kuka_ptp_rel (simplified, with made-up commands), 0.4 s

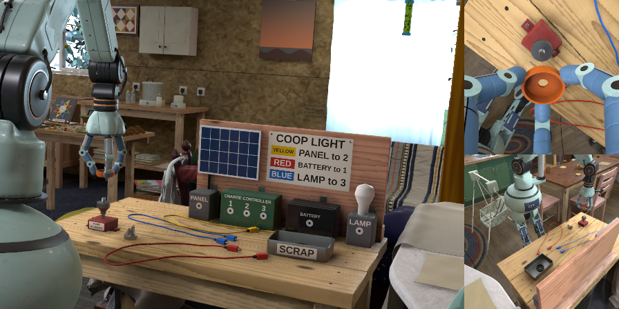R joints -22 32 101 -4 41 95, 458 188 151, 0 0 -100, 34 -94 0, 38, tips 0 -26 146, 25 15 146, -23 14 146. Torso joints 291. Base. Camera -693 -761 431, 88 45 -15, 47 -88 6

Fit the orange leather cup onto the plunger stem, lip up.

PTP_REL {A1 -0.12, A2 0.93, A3 -0.27, A4 -0.07, A5 -0.63, A6 0.20}
GRIP(23.6)
